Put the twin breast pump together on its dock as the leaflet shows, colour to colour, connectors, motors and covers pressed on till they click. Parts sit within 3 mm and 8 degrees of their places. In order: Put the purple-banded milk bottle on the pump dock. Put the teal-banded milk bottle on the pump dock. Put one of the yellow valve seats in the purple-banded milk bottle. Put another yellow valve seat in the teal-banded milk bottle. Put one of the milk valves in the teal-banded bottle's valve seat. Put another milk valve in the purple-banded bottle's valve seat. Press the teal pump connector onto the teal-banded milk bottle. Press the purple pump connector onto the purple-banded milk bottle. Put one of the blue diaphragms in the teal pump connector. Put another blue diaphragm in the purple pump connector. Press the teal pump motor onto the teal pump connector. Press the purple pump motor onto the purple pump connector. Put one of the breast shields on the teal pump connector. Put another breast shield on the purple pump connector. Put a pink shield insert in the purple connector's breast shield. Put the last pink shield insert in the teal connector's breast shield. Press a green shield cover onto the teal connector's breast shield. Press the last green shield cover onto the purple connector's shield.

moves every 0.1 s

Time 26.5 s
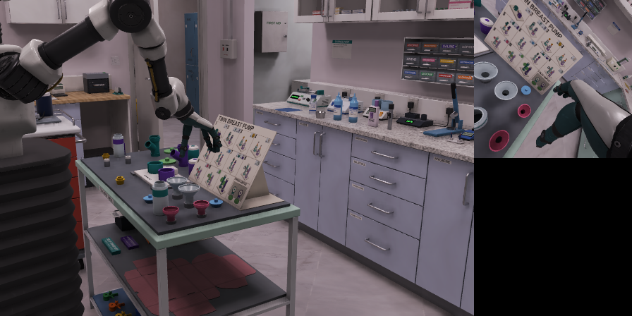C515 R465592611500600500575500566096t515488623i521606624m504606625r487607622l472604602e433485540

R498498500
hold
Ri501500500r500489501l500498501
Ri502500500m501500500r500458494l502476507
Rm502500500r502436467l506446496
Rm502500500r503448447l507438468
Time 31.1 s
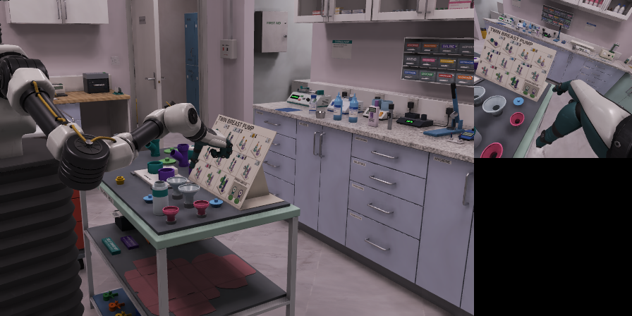C515 R476593594492591542582482554096t515488623i524605624m506606625r490540566l479539560e413568495

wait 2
R499498502
hold
R499498502
R499498502
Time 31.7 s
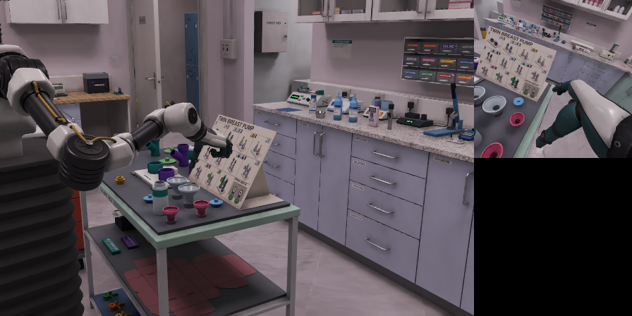C515 R476593594492591542582483554096t515488623i524605624m506606625r490540566l479539560e413568495

hold
hold
B503503504
B510510517
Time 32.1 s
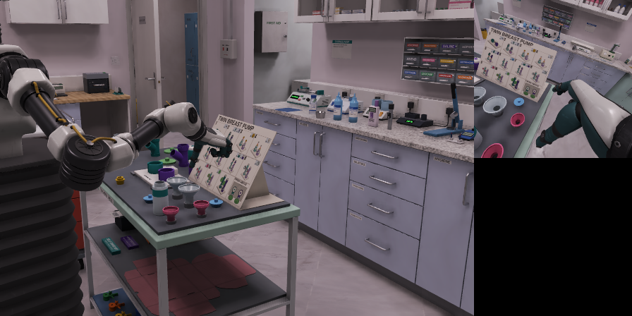C515 R476593595492590542582482554096t515488623i524605624m506606625r490540566l479539560e413568496

B520521535
B529531552
B535539563
B538541567
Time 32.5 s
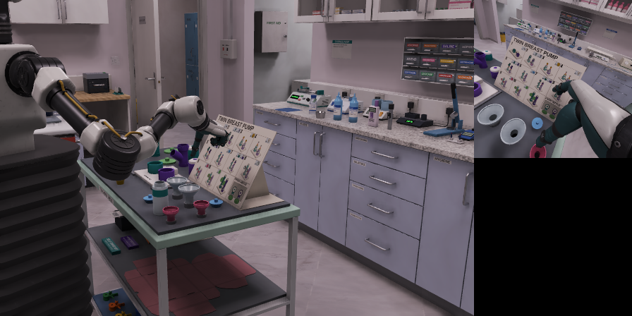C515 R471593636485591540573483566096t515488623i524605624m506606625r490540566l479539560e423571525

B536539563
B531534555
B522524540
B512513523
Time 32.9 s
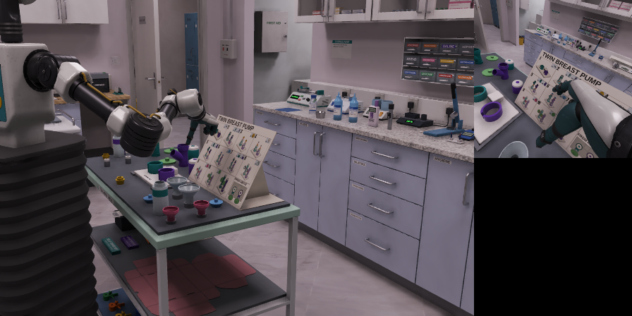C515 R461593675480591537562483576096t515488623i524605624m506606625r490540566l479539560e432567558

hold
B500500501
B500500501
B502501503
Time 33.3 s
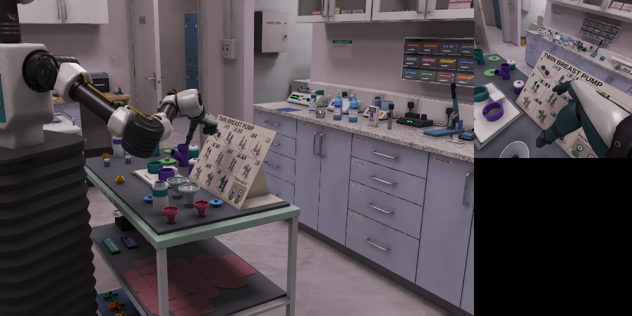C515 R462593673480590537562482577096t515488623i524605624m506606625r490540566l479539560e432567561

B503503505
B504504506
B504505507
B505505508
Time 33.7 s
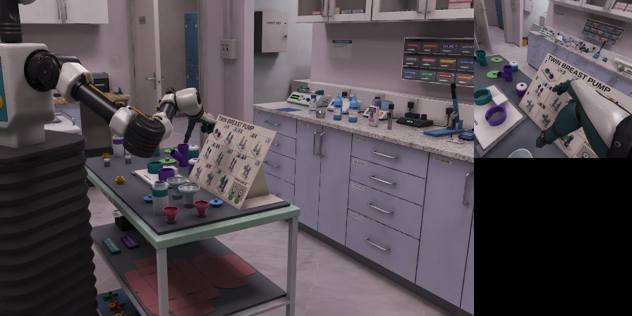C515 R459593680479591537560482578096t515488623i524605624m506606625r490540566l479539560e432569565

B505505509
B506505509
B506506510
B507506511
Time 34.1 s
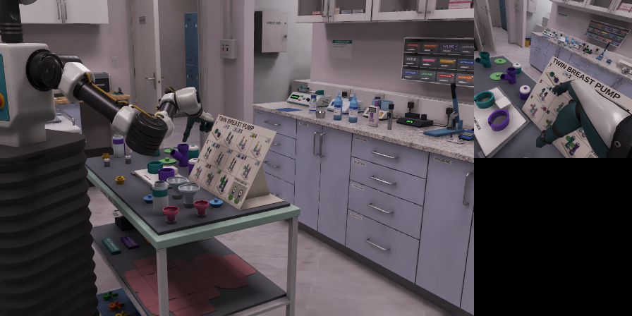C515 R457593686478591536558483579096t515488623i524605624m506606625r490540566l479539560e433568571

B507507512
B507507513
B507508513
B508508513
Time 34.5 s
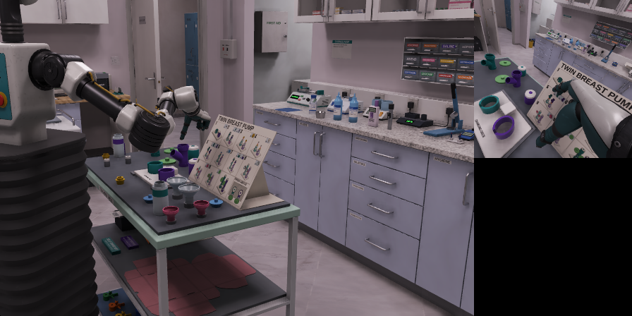C515 R453593695477591535555482581096t515488623i524605624m506606625r490540566l479539560e433568579

B508508513
B508508514
B508508514
B508508514
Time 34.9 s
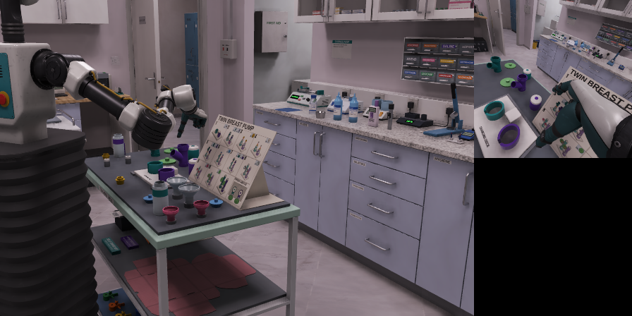C515 R449593705475591534552482584096t515488623i524605624m506606625r490540566l479539560e433568588

B508508513
B508508513
B508507513
B507507513
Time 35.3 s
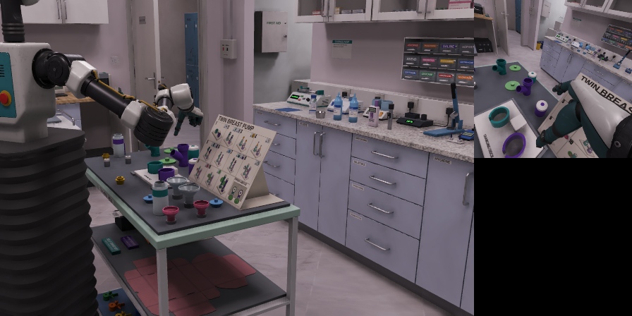C515 R444593714474591533549482585096t515488623i524605624m506606625r490540566l479539560e433568596

B507507512
B506507511
B506506510
B505505509
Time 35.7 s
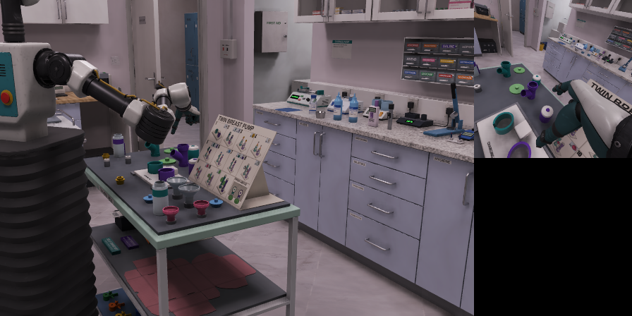C515 R440593721473591533546483587096t515488623i524605624m506606625r490540566l479539560e433568604

B505505508
B504504508
B504504507
B503503506
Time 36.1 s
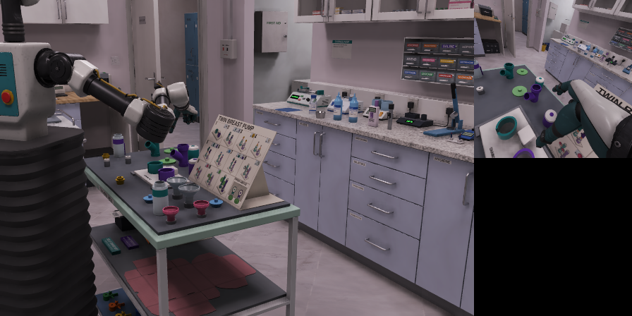C515 R437593726472591532544483588096t515488623i524605624m506606625r490540566l479539560e433568609

B503503504
B502502503
hold
hold
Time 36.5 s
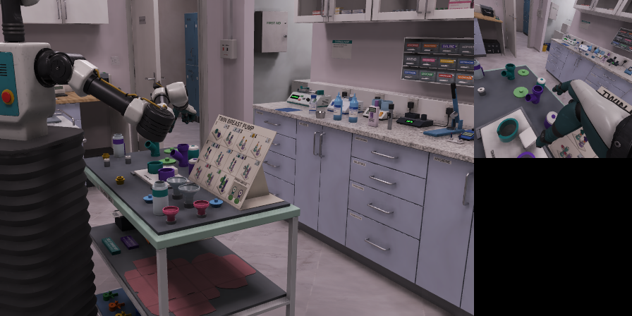C515 R436593728472591532544483588096t515488623i524605624m506606625r490540566l479539560e432568611

hold
hold
hold
hold
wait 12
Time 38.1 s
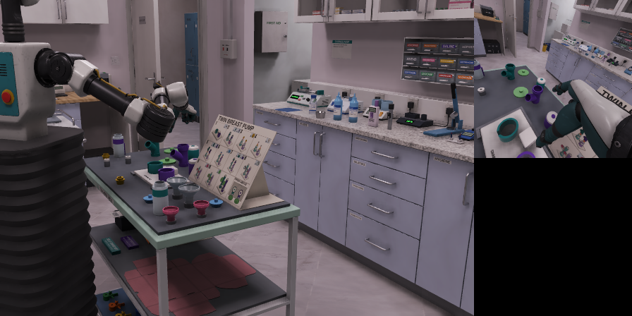C515 R436593727472591532544482588096t515488623i524605624m506606625r490540566l479539560e432568611

B500501501
B504507509
B511518525
B519531543
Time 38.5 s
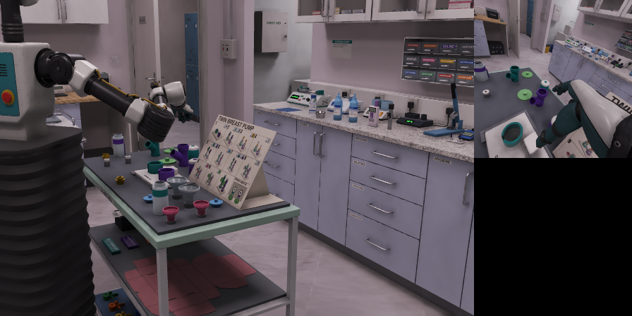C515 R430593735470590531540482590096t515488623i524605624m506606625r490540566l479539560e431569617

B525542557
B529549566
B530551568
B528548565
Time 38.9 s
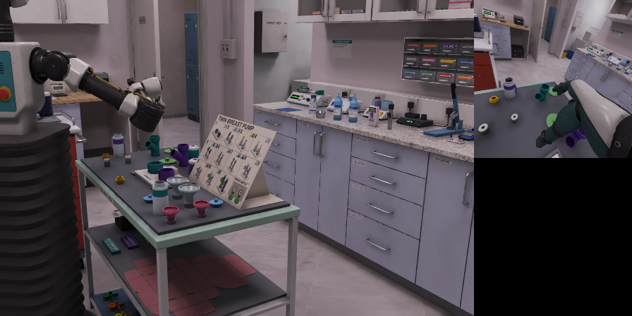C515 R392593774465591524522483596096t515488623i524605624m506606625r490540566l479539560e417570654

B523541555
B517529541
B510516524
B505506511
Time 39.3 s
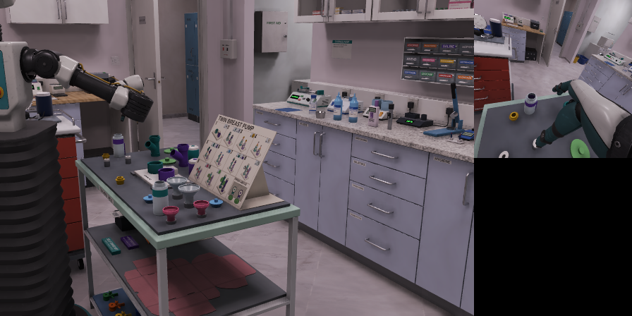C515 R369593790464591520512483598096t515488623i524605624m506606625r490540566l479539560e406566677

B509506514
B520512528
B531519544
B539525555
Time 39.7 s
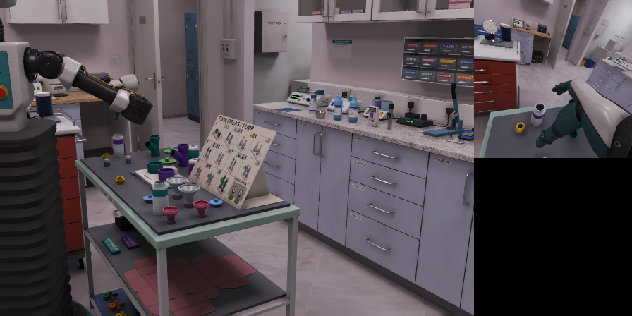C515 R354593803461590518503482598096t515488623i524605624m506606625r490540566l479539560e399569693

B544529562
B545530564
B542528561
B535524553
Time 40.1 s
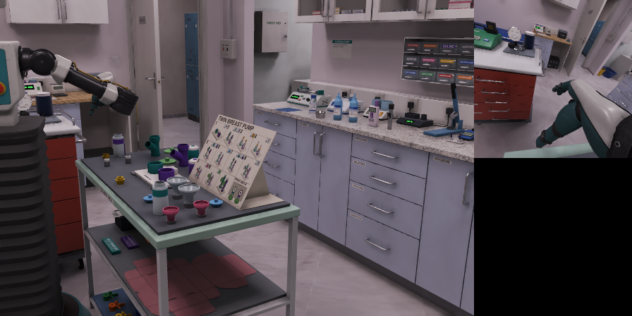C515 R314594832459591510485483597096t515488623i524605624m506606625r490540566l479539560e380569730

B527518541
B518511527
hold
hold
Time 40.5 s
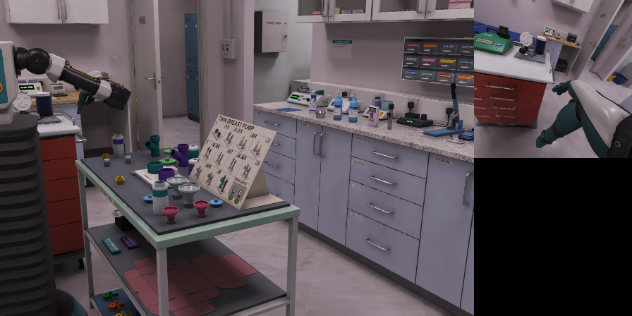C515 R299593840459591507479483596096t515488623i524605624m506606625r490540566l479539560e370567745

hold
hold
hold
hold
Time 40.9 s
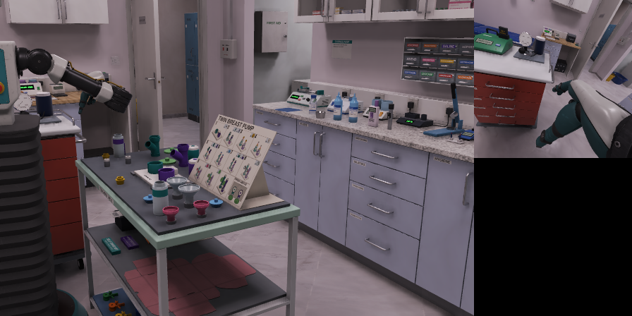C515 R301593838458591508479482596096t515488623i524605624m506606625r490540566l479539560e370568745

hold
hold
hold
hold
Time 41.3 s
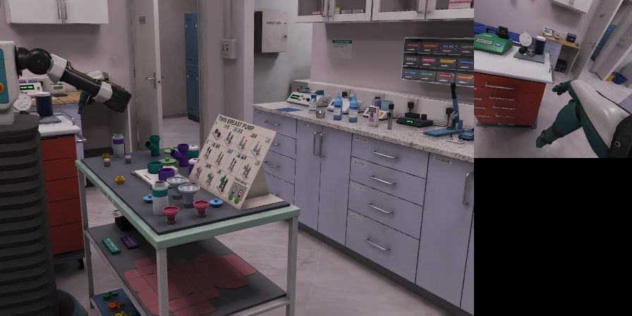C515 R300593839458591507479482596096t515488623i524605624m506606625r490540566l479539560e370568745

R500499499t500501500i500499500m500499500
R503503500500498496500t500512501i500487501m500488500
R508507501499496493500i500492501
R513511501498494490500t500507501i500494500m500489500
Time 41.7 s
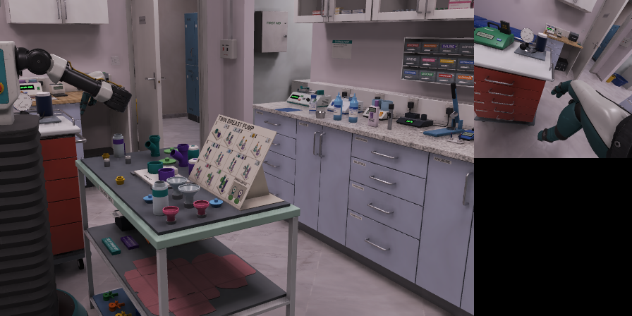C515 R303595839464593505475485596082t515498624i524596625m506596625r490540566l479539560e370568745

R516513500498493488500t500504500i500497500
R519515499498491487500t500510501i500493501m500495500r500500499l500500499
R522516498497489486500t500503500i500497500m500499500r501500500l501500500
R524516497497487485500t500511501i500494501m500494500r500500499l500500499
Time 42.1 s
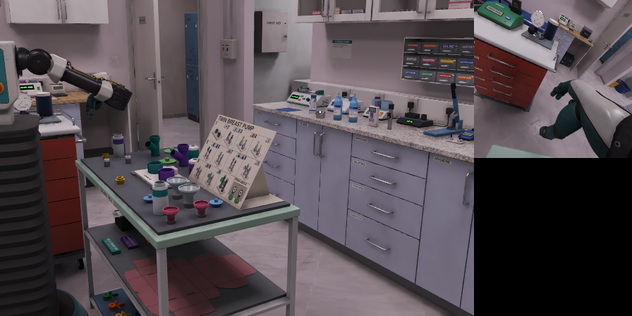C515 R312602838481598498460494592071t515504625i524591626m506591625r490540566l479539559e370567747

R523515496496486486500t500497500i500502500m500501500r500500501l500500501
R522513495496486488500
R522513493496485488500t500494499i500503499
R521511492496484489500
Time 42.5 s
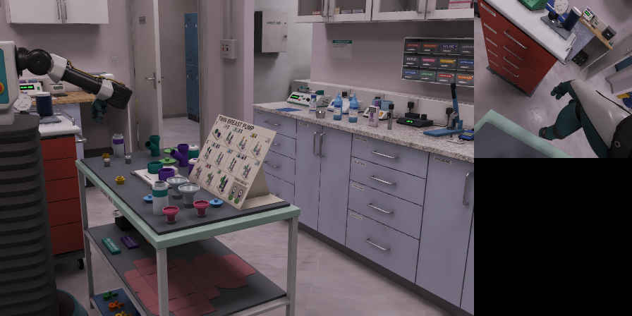C515 R323609836500600491442507581075t515502625i524592626m506592625r490540566l478539560e370565748

R520509492495484490500
R519507492495483492500
R519507491496482493500
R518506491496481494500
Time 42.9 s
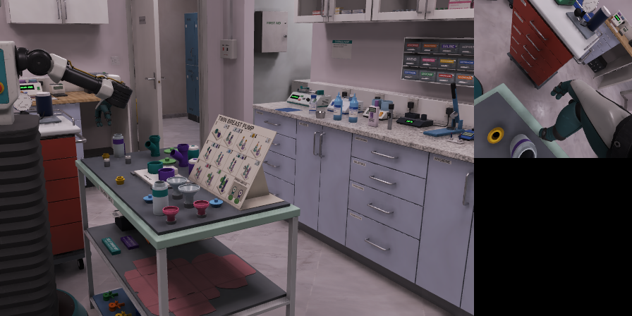C515 R331612832513598486426519564075t515502624i524592625m506592625r490540566l478539560e370564749

R517505490496482495500
R516504490496481497500
R516502490496481498500
R514501490496481499500
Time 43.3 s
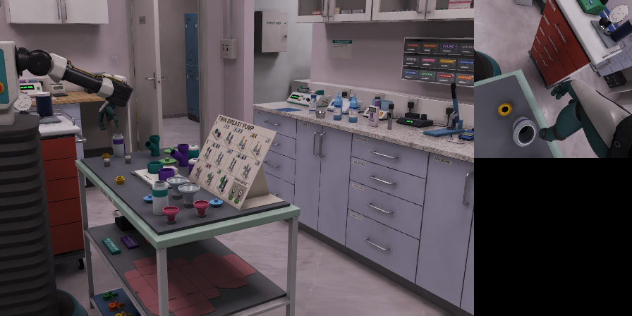C515 R338614829521597485413525541075t515501624i524592625m506592625r490540566l478539560e370563751

R513501490497481500500
R511501490497481501500
R511500490498481502500
R510499490498481503500
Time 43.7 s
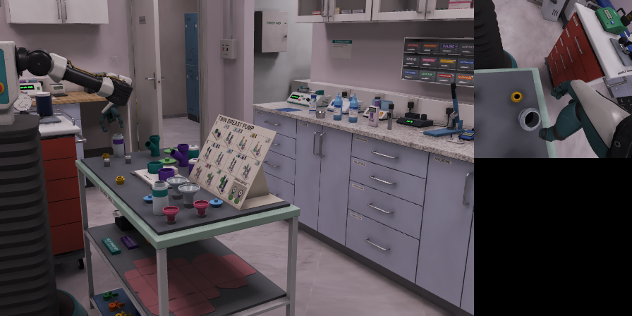C515 R344615825522597488404524516075t515501624i524592625m506592625r490540566l478539560e370562752

R510498491499481503500
R508498491499481505500
R508498492499481506500
R507497492500482506500
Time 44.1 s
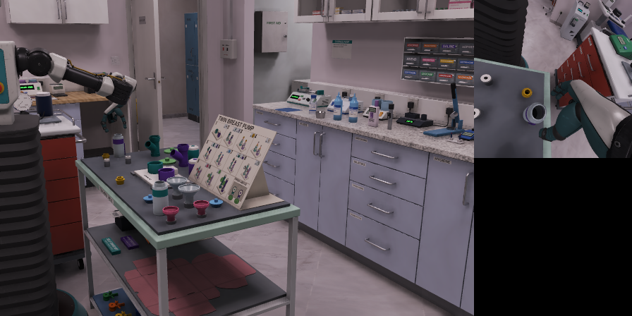C515 R347615822518598492402517490075t515501624i524592625m506592625r490540566l478539560e370561753

R506497492500482507500
R505497492501484507500
R503498493501485508500
R503498494501487507500
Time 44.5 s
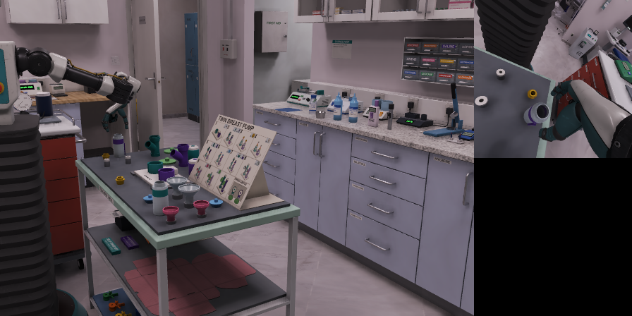C515 R349615820509600497406507468075t515501624i524592625m506592625r490540566l478539560e370560753

R502499494501488506500
R501499495501491505500
R501500496501493505500
R501502497501495504500
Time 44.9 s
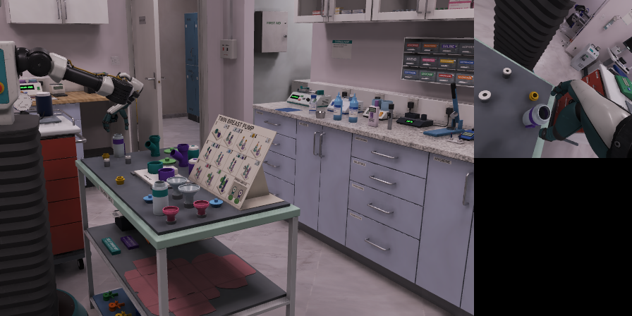C515 R350615818501600499410501457075t515501624i524592625m506592625r490540566l478539560e370561754

R500504498501496502500
hold
hold
R499498498500500500500
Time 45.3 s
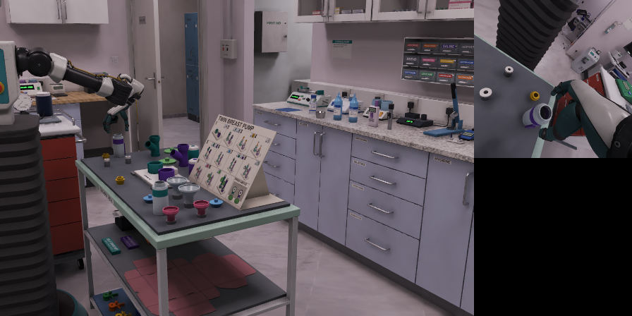C515 R350616818500600500411500454075t515501624i524592625m506592625r490540566l478539560e369562754

hold
hold
R499509499500498500500t500505500i500494500m500495500
R500519500500496500500
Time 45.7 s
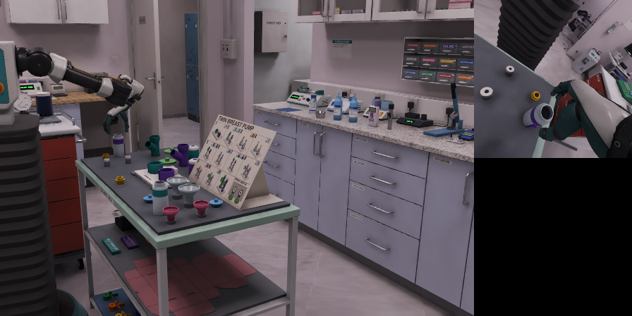C515 R350619818500600500412500453071t515504624i524589625m506590625r490540566l478539560e368563754

R499522500t500505500i500494500m500495500
R499517500t500505500i500495500m500495500
R499510498t500505500i500495500m500495500
R499504498t500505500i500495500m500495500
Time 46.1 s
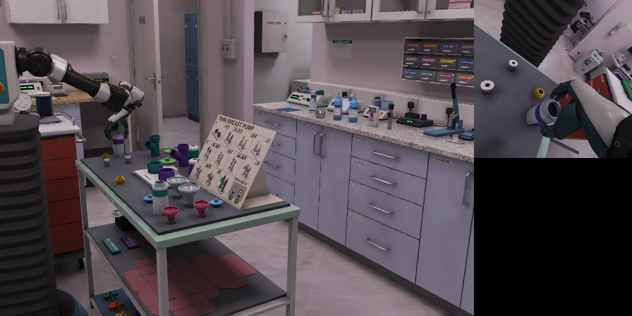C515 R350626818500600500413500451058t515510624i524583625m506583625r490540566l478539560e364569755

R499500499t500505500i500495500m500495500
R499500499t500504500i500495500m500495500
Rt500504500i500495500m500495500
Rt500504500i500495500m500495500
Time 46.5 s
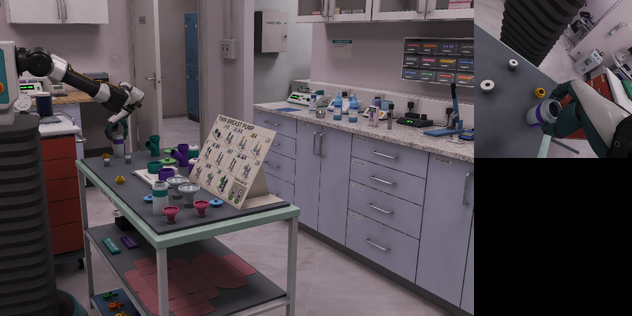C515 R350626818500600500413500451048t515514624i524577625m506577625r490540566l478539560e364569755

Rt500504500i500499500m500495500
Rt500499500i500501500m500495500
Rt501510499i500495500m500496499r500500499l501500499
Rt501521496i499490498m500491497r500500497l501500497
Rt502531493i499486497m500488495
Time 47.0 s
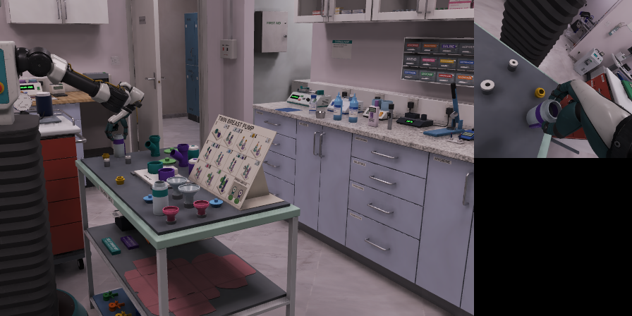C515 R350626818500600500413500451044t515516624i524575625m506575625r490540565l479539558e364569755

R500497499r500500497
Rt502530493i498485497m500486496r500500497l501500498
Rr500500497l501500498
Rr500500497l500500498
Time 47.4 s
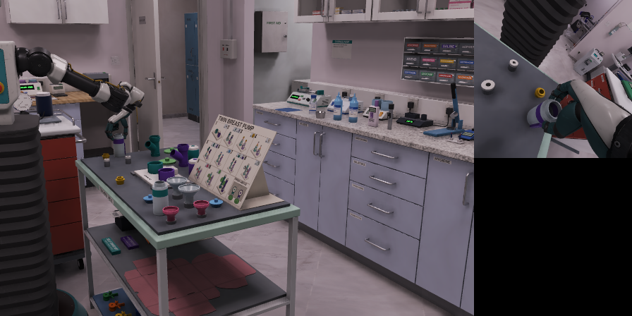C515 R350626818500600500413500451044t515516624i524575625m506575625r490540561l479540556e364569755

Rr500500497l500500498
hold
R498494500500500499500r500501497l500501498
R497485502500502498500
R497475505500505495500
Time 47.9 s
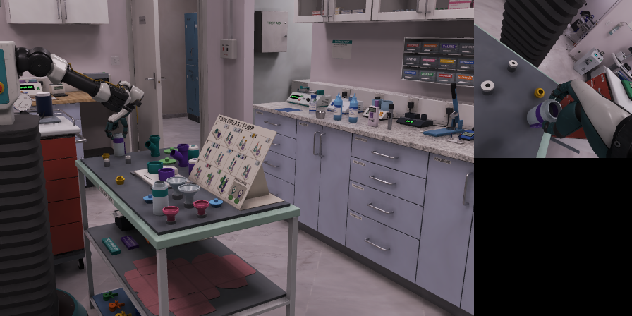C515 R350624818501600500412501452044t515516624i524575625m506575625r490541558l479540553e364568755

R496469507499508493500t503530493r499501499l500501498
R494466508499511491500
R493463508499512491500
R493463507500512491500r500501499
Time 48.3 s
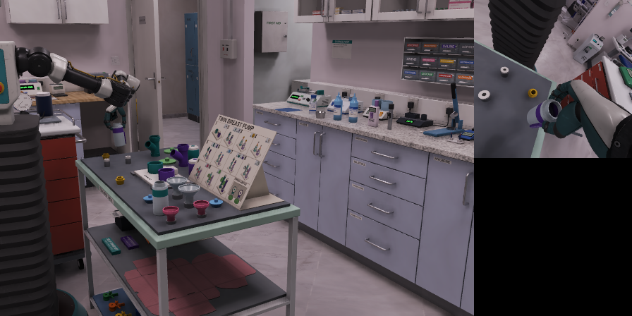C515 R349611822512599497407511464043t515516624i524575625m506575625r490541557l478541551e367563756

R493466505500511492500
R494471503500510493500
R494475502500509494500
R495479502500508495500
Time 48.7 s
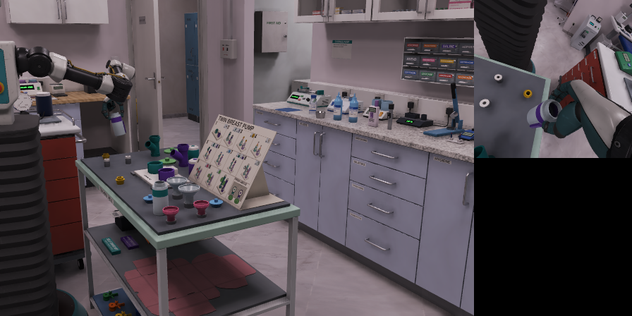C515 R347599824522597495405520478043t515516624i524575625m506575625r490542556l478541551e369558757

R495482501500507497500
R497488500500505498500
R498493499
hold
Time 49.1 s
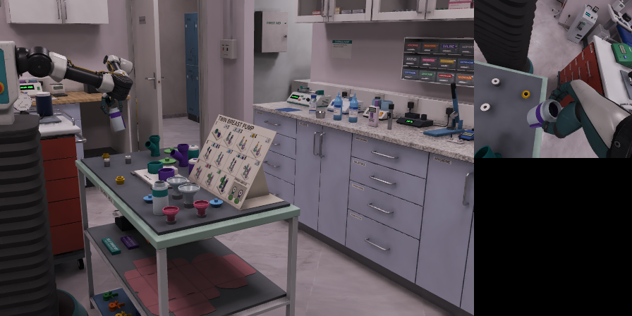C515 R346595824525597493404523485043t515516624i524575625m506575625r490542556l478541551e369557758

hold
hold
B500500498
B499502492
B497504482
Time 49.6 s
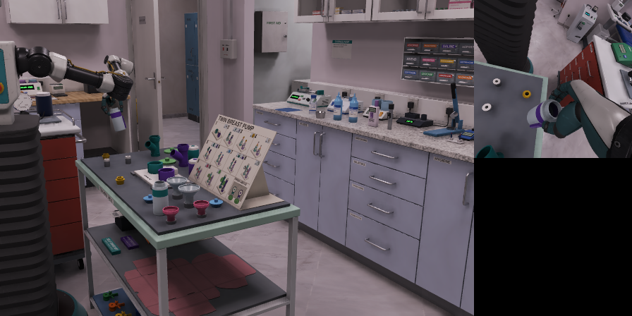C515 R347595823525597493404523486043t515516624i524575625m506575625r490542556l478541551e369556757

B495505472
B494507462
B493509454
B492510446
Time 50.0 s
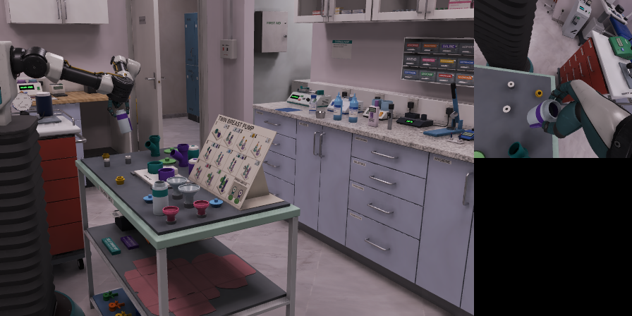C515 R359595808524597490403523497043t515516624i524575625m506575625r490542556l478541551e373556742

B491511439
B490513432
B489515426
B489515422
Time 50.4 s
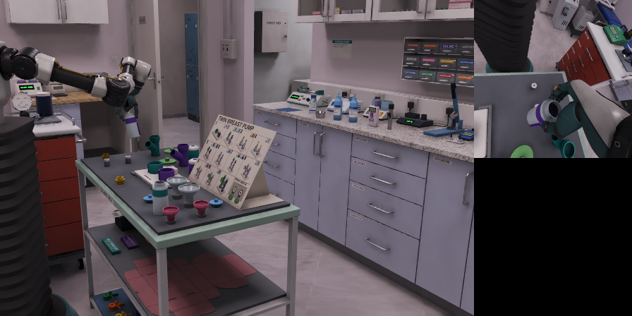C515 R375595781521597486404523516043t515516624i524575625m506575625r490542556l478541551e376556715

B489516419
B488516415
B488516415
B487516414
